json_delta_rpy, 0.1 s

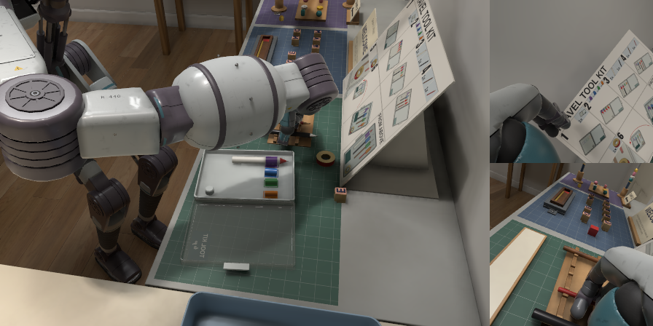R 622 115 10, -17 -7 -98, -39 92 0, 5, tips 24 40 134, 27 76 135, 9 54 93. L 570 407 368, 0 0 -100, -100 0 0, 119, tips 21 14 152, 30 -130 154, 6 -130 154. Camera 1068 -567 643, -48 57 -66, 78 62 -3

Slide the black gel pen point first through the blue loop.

{"right": {"grip": 0.00, "thumb": {"thumb_x": 0.0, "thumb_y": 1.0, "thumb_z": 0.0}}}
